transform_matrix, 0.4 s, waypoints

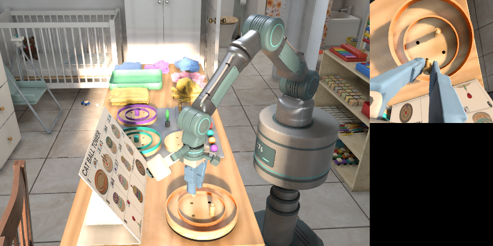R 613 252 99, 0 -1 -100, 86 51 0, 16. Base. Camera 977 1077 823, -33 -82 -47, -93 37 1
matrix: -0.509 0.861 0.002 0.613 0.861 0.509 -0.006 0.252 -0.006 -0.001 -1.000 0.099; gripper: 0.016
base: 0.000 0.000 0.000

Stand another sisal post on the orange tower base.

matrix: -0.510 0.860 0.007 0.632 0.860 0.510 0.002 0.298 -0.002 0.007 -1.000 0.068; gripper: 0.011
